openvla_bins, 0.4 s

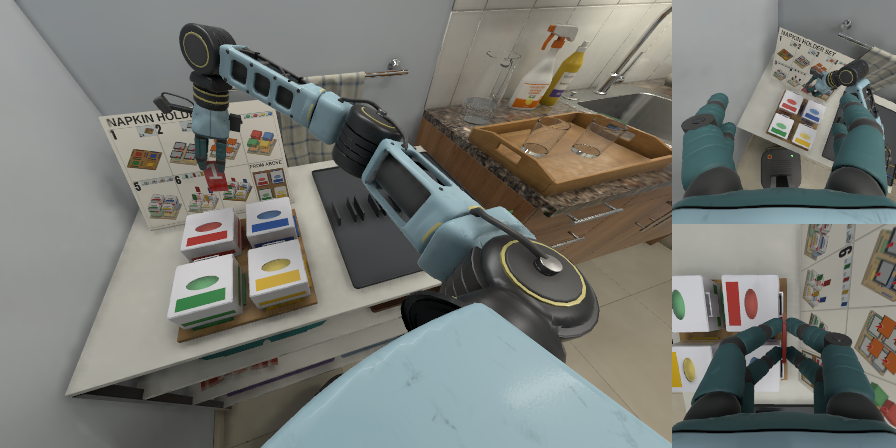R -285 -138 517, -34 70 63, -28 -72 64, 0, tips 18 -7 131, 19 8 131, -19 7 131, -19 -8 131. L -282 -217 49, -37 11 92, 77 -51 37, 112, tips 19 66 131, 19 -66 131, -19 -66 131, -19 66 131. Base. Head -41 49. Camera 505, 0 -66 -75

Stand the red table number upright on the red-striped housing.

107 150 140 128 128 129 1 128 128 128 128 128 128 128 128 128 128 128 128 128 128 128 128 128 128 255 128 128 128 128 128 128 128 128 128 128 128 128 128 128 128 128 128
